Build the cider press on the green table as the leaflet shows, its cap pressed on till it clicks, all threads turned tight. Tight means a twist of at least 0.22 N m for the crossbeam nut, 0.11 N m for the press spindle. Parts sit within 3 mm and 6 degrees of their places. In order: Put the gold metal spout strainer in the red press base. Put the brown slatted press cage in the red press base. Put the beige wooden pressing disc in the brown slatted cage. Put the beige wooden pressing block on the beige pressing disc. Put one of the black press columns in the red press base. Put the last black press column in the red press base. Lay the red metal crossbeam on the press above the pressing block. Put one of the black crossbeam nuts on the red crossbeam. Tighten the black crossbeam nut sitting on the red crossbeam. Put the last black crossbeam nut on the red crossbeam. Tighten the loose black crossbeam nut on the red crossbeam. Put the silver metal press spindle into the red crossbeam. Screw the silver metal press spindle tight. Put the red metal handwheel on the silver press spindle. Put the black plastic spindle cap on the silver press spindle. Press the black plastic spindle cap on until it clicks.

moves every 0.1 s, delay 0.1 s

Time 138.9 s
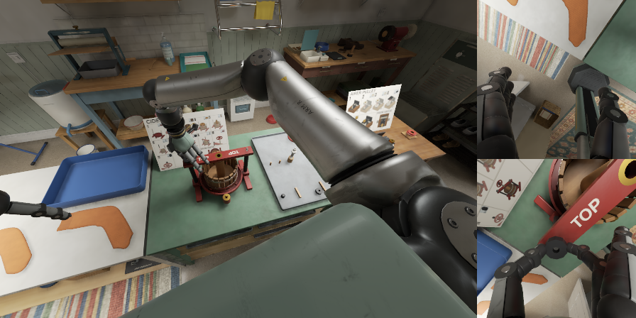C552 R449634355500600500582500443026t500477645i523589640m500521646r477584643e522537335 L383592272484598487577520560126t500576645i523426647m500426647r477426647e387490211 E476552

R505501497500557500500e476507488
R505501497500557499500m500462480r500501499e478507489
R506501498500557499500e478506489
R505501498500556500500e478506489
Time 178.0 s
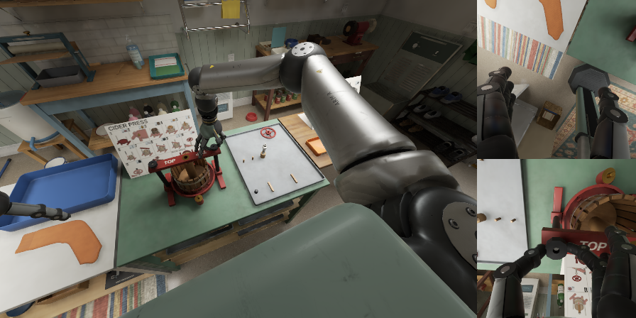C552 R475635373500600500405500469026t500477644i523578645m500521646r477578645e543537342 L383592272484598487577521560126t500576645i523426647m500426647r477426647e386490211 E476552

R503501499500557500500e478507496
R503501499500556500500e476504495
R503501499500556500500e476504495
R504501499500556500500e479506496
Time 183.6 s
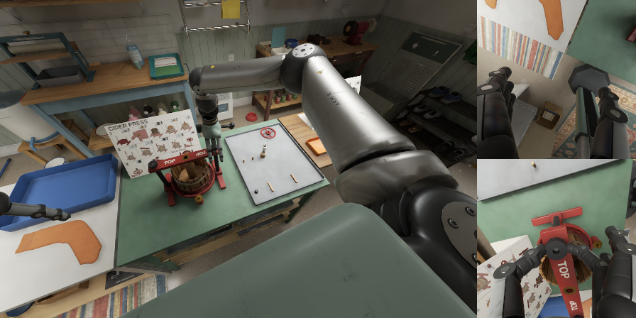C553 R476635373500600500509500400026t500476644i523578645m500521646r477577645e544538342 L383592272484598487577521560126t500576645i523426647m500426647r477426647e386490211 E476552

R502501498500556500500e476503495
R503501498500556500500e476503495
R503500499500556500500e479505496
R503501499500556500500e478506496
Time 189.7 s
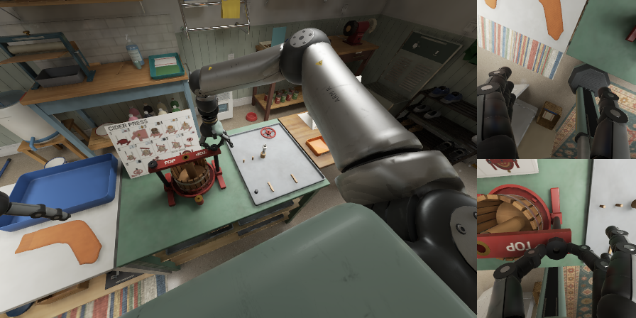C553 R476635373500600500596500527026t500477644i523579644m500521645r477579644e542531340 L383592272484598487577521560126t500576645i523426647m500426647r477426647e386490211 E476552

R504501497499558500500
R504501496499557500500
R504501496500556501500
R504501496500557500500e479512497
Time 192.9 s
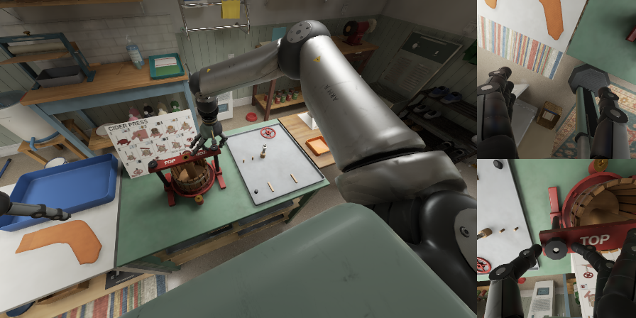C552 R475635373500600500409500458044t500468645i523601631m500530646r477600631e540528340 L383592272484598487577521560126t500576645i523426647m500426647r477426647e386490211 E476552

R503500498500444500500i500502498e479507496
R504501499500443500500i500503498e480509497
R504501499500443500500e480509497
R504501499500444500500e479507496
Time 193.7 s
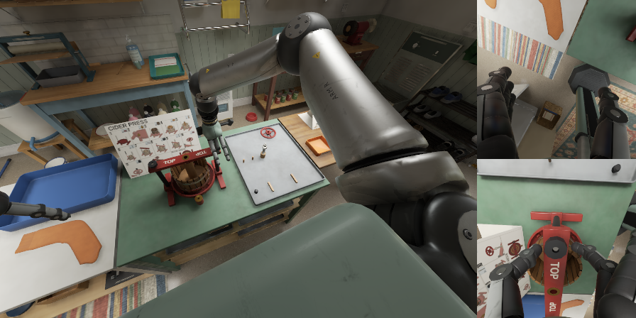C552 R476635373500600500556500417044t500468645i523602629m500530646r477603629e539525339 L383592272484598487577521560126t500576645i523426647m500426647r477426647e386490211 E476552

R503501499500446500500e481509497
R504501499500447500500e480509497
R504501499500447500500e480509497
R503500499501446499500e480510497
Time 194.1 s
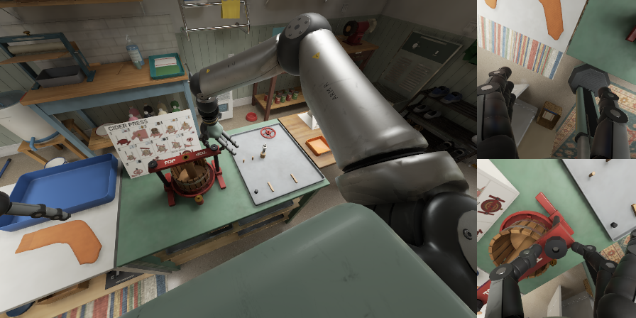C552 R476635373500600500599500484044t500468645i523602629m500530646r477603629e539525339 L383592272484598487577521560126t500576645i523426647m500426647r477426647e386490211 E476552

R503500499501446499500t500501500
R503501499500446500500t500504500m500497501e480510497
R502501499500446500500t500508500m500494501
R504502499500453500500t500510500m500490501e478507496
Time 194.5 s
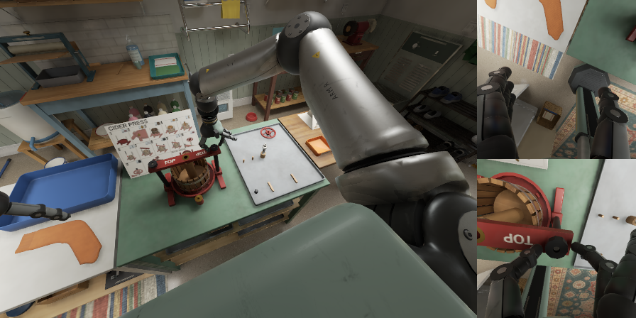C552 R476635373500600500579500562041t500470645i523602629m500529647r477603629e539525339 L383592272484598487577521560126t500576645i523426647m500426647r477426647e386490211 E476552

R503500500500462500500t500506500m500493500e479509497
R503501499500476500500t500501500m500494500
R504501499500490500500t500506498m500491497
Rt500517494i500495504m500476490r500497503
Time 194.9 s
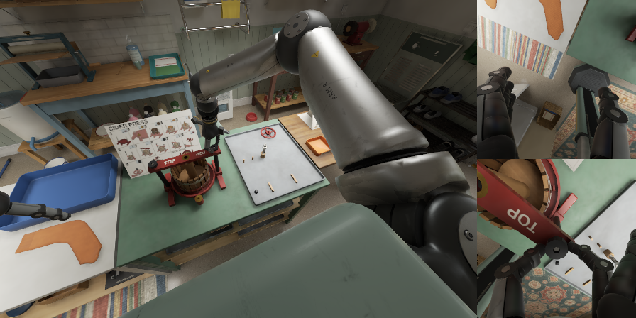C552 R476635373500600500540500592030t500475646i523602629m500523647r477603629e539524338 L383592272484598487577521560126t500576645i523426647m500426647r477426647e386490211 E476552

R503501499500500500500t500526489i500494505m500464482r500494505
Rt500529487i500494505m500461479r500492506
R503500499500506500500t500532484i500494505m500457474r500494505
R504500499500517500500t500532484i500494505m500456473r500494505
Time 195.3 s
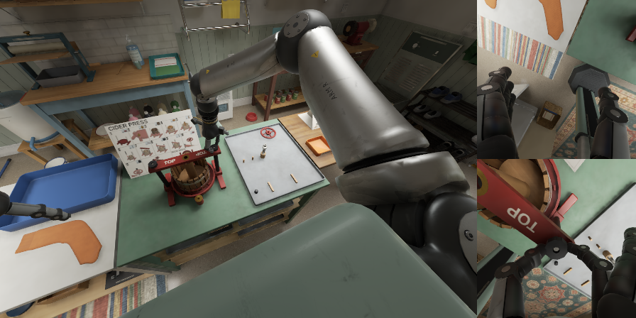C552 R476635373500600500542500591026t500477645i523596635m500521646r477595635e539524338 L383592272484598487577521560126t500576645i523426647m500426647r477426647e386490211 E476552

R504500499500531500500i500493505m500455472r500493505
R504500499500544500500i500493504r500494504
R504500498500551500500
R504500498500553500500t500532484i500494503r500496502
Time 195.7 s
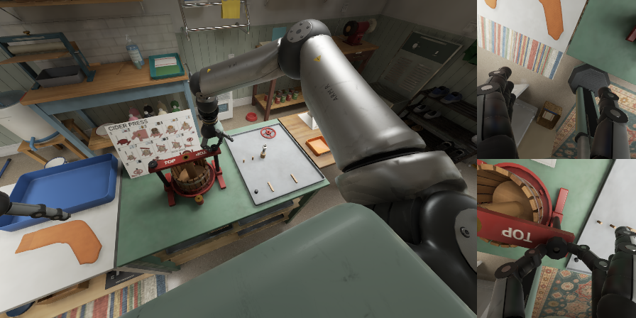C552 R476635373500600500581500558026t500477644i523588640m500521646r477589640e541527339 L383592272484598487577521560126t500576645i523426647m500426647r477426647e387490211 E476552

R504500498499553500500i500493504r500496502
R504500498499554500500i500493504r500495503
R504500498500554500500i500494503r500495502
R505500497500554500500
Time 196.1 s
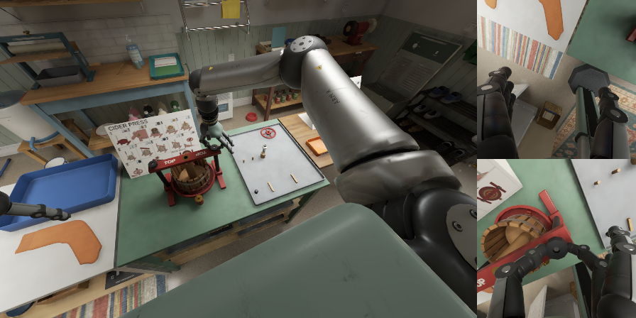C553 R476635373500600500598500481026t500477644i523581644m500521646r477584642e543534341 L383592272484598487577521560126t500576645i523426647m500426647r477426647e387490211 E476552

R505500497500553500500e480511497
R504500497500553500500r500496502e478507496
R504500497500553500500e479505496
R504500497500553501500e478505496
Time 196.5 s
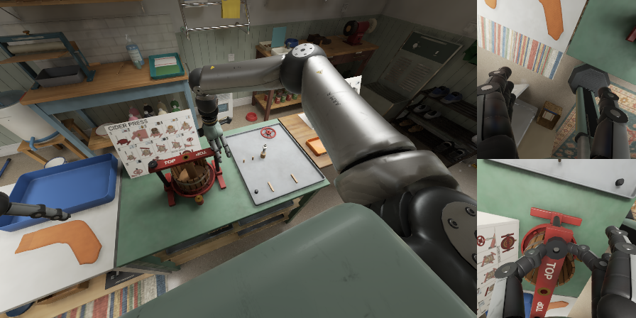C553 R476635373500600500553500415026t500477645i523579645m500521646r477579644e544537342 L383592272484598487577521560126t500576645i523426647m500426647r477426647e387490211 E476552

R504500497500553500500e478505496
R504500497500553500500e475503495
R504500497500554500500e478507496
R504500497500553500500e478506496
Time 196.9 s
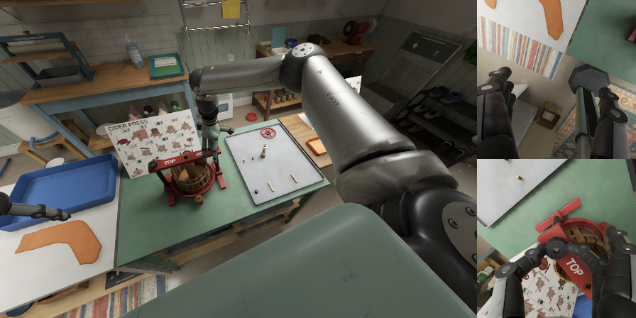C553 R476635373500600500465500406026t500477644i523579645m500521646r477577645e544538342 L383592271484598487577521560126t500576645i523426647m500426647r477426647e387490211 E476552

R503500497500554500500e476503495
R503500498500553500500e476504495
R503500498500552500500e478506496
R504500498500553500500e478505496
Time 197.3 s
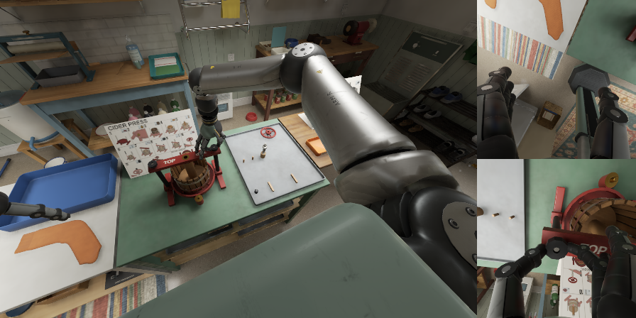C553 R476635373500600500412500453026t500477644i523579645m500521646r477577645e544537342 L383592272484598487577521560126t500576645i523426647m500426647r477426647e387490211 E476552

R503500498500553500500e478505496
R503500498500554500500e476504495
R503500498500548500500e476504495
R504500498500537500500
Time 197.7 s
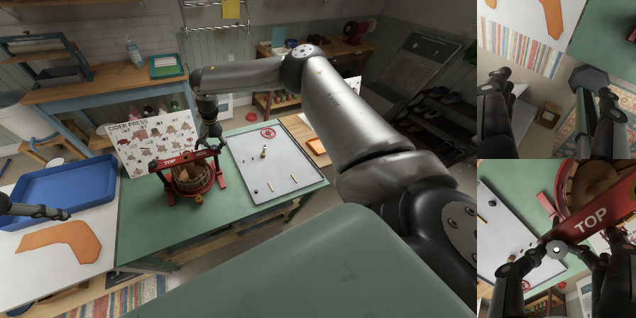C553 R476636373500600500405500530026t500477644i523579645m500521646r477577645e544538342 L383592272484598487577521560126t500576645i523426647m500426647r477426647e386490211 E476552

R504500498500523500500
R503500498500510500500
hold
R503500498500502500500
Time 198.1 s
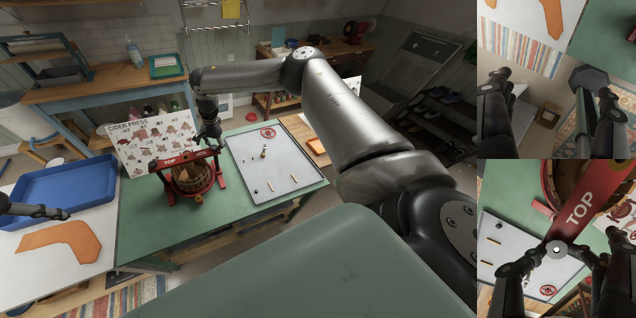C553 R475636373500600500416500554026t500477644i523579645m500521646r477577645e544539342 L383592272484598487577521560126t500576645i523426647m500426647r477426647e386490211 E476552

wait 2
R503500498500508499500e476501495
R503500498500514499500e474498494
R504500498500515500500
R504500498500514500500
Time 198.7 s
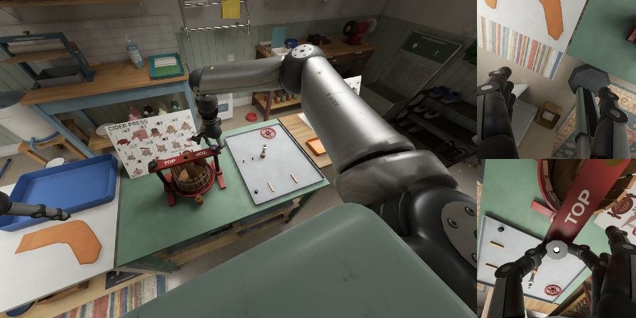C553 R475636373500600500421500562026t500477644i523579645m500521646r477577645e543537342 L383592272484598487577521560126t500576645i523426647m500426647r477426647e386490211 E476552

R504500499500510500500
hold
hold
Rt500525489i500499500m500463481
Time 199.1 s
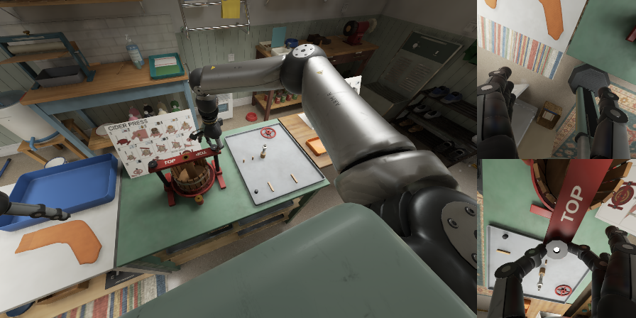C552 R476635373500600500429500570027t500477644i523578645m500522646r477577645e544538342 L383592272484598487577521560126t500576645i523426647m500426647r477426647e387490211 E476552

Rt500509497m500486496
Rt500499500i500501500m500500501
Ri500501500m500499500
Rt500499500m500500499
hold
Rt500498500m500501499
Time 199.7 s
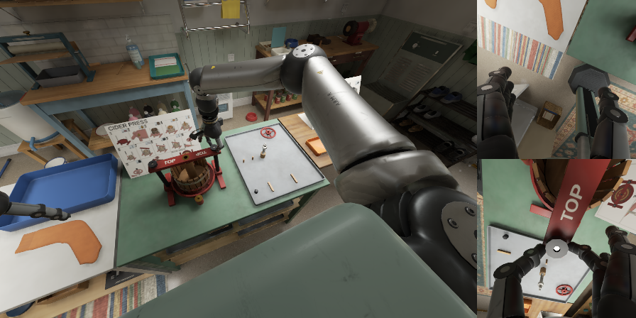C552 R476635373500600500430500571032t500475645i523579645m500524647r477577645e544538342 L383592272484598487577521560126t500576645i523426647m500426647r477426647e386490211 E476552

Rt500495500i500508496m500504500r500508496
Rt500494500i500514492m500504500r500514492
Rt500497500i500514492r500514492
R503499498i500513491m500501500r500513491
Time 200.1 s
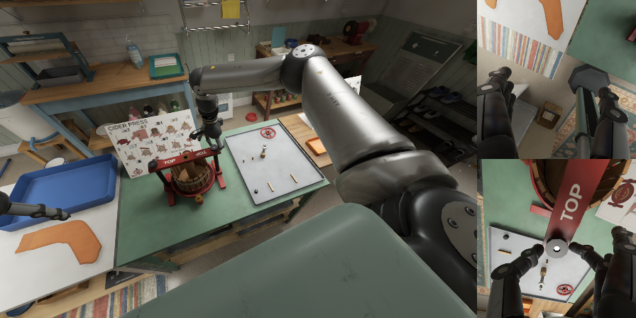C552 R476635373500600500430500572040t500471645i523588640m500528647r477586641e544538342 L383592272484598487577521560126t500576645i523426647m500426647r477426647e386490211 E476552

R503488498t500497500i500510492m500503500r500511492e476493494
R505478499500499500500t500499500i500508493m500501500r500509493e478483493
R513478504500495500500r500506495e484483494
R525486509500489500500i500503497m500499500r500504497
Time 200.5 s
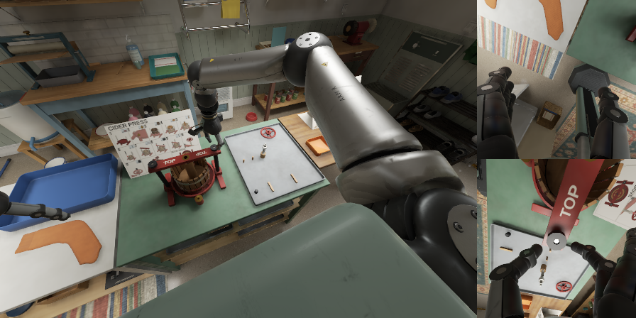C552 R478628374500600500428500569043t500469645i523601630m500530647r477600631e546530341 L383592272484598487577521560126t500576645i523426647m500426647r477426647e387490211 E476552

R539493517500478500500
R550499523500469500500
R553504524500464500500
R551507523500461499500
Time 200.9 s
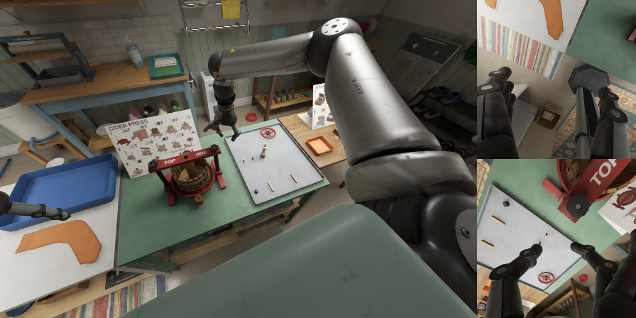C552 R493626382499600501408499540042t500469645i523602629m500529647r477603629e555527341 L383592272484598487577521560126t500576645i523426647m500426647r477426647e386490211 E476552

R547512521500459499500e499511503
R543517519500459499500e500518504
R542524518500459499500e498524505
R541527518500459500500e497526505
